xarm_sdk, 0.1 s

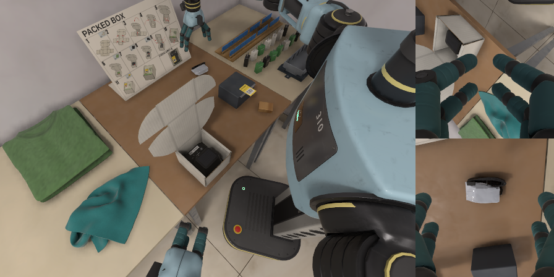R 509 -517 150, 0 0 -100, -64 -77 0, 110, tips 19 -63 131, 19 63 131, -19 64 131, -19 -63 131. L 299 237 201, 0 -63 -77, 0 77 -63, 15, tips 19 16 131, 19 -15 131, -19 -16 131, -19 16 131. Base. Camera 255 248 654, 14 -49 -86, -97 -24 -2
right.set_servo_cartesian([509.3, -517.1, 150.3, -179.8, -0.2, -39.7])
right.set_gripper_position(840)
right.move_thumb(18.6, -63.4, 131.4)
right.move_index(18.6, 63.2, 130.9)
right.move_middle(-18.6, 63.6, 131.0)
right.move_ring(-18.6, -63.3, 131.2)
left.set_servo_cartesian([298.6, 236.8, 201.3, -140.7, 0.0, 179.8])
left.set_gripper_position(116)
left.move_thumb(18.7, 15.9, 131.3)
left.move_index(18.6, -15.5, 131.0)
left.move_middle(-18.6, -15.9, 131.1)
left.move_ring(-18.6, 16.3, 131.4)
base.move(0.0, 0.0, 0.0)

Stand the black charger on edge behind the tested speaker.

right.set_servo_cartesian([509.7, -515.1, 106.4, -179.9, -0.1, -39.7])
right.set_gripper_position(839)
right.move_middle(-18.6, 63.5, 131.1)
right.move_ring(-18.6, -63.3, 131.1)
left.set_servo_cartesian([298.4, 236.8, 201.4, -140.7, -0.1, 179.8])
left.move_thumb(18.7, 16.6, 131.5)
left.move_index(18.6, -15.8, 131.1)
left.move_middle(-18.6, -16.0, 131.1)
left.move_ring(-18.6, 16.1, 131.5)
